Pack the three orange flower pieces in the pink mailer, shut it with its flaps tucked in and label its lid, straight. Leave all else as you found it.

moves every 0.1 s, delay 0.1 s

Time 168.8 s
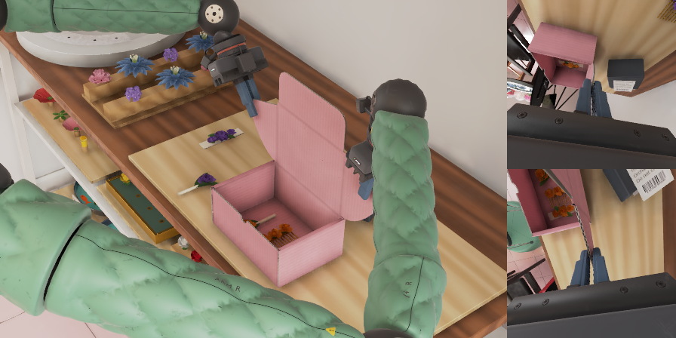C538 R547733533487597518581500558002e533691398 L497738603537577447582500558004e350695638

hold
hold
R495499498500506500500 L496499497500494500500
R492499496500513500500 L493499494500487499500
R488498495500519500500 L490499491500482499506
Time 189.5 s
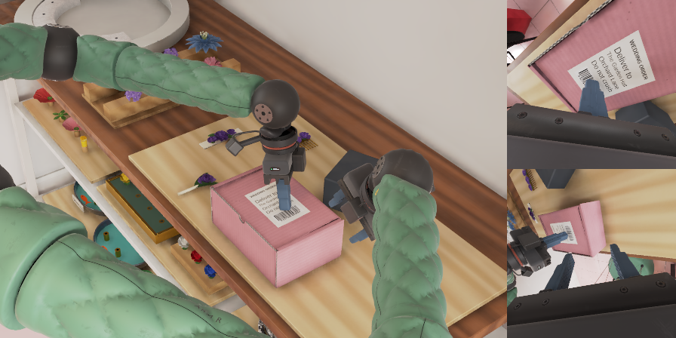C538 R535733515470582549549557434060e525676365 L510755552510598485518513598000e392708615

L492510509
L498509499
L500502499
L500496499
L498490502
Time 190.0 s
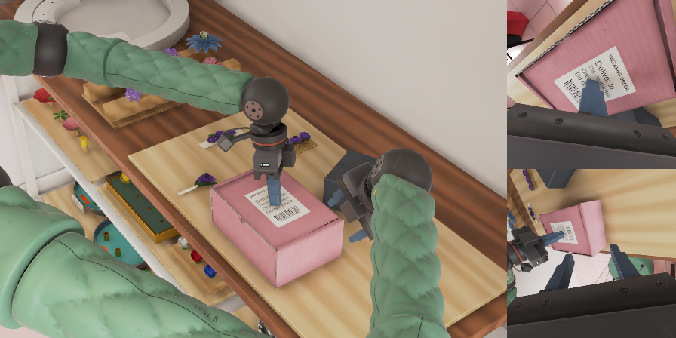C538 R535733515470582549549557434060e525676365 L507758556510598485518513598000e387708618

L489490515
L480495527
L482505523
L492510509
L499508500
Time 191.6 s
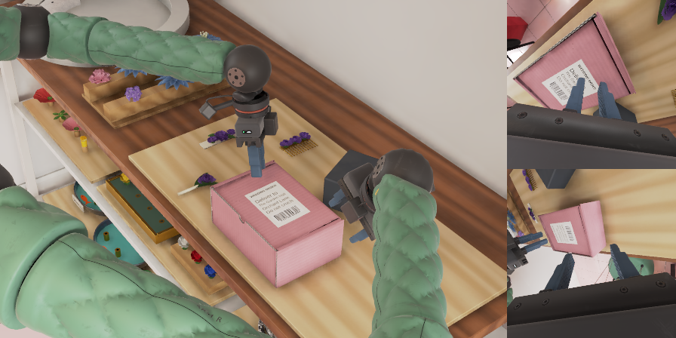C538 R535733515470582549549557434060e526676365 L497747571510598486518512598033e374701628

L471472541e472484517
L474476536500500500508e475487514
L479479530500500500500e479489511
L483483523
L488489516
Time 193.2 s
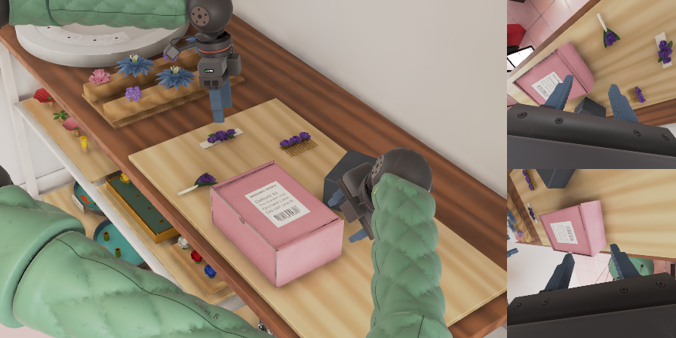C538 R535733515470582549549557434060e526675365 L480731594510598486518512598059e354692639

done
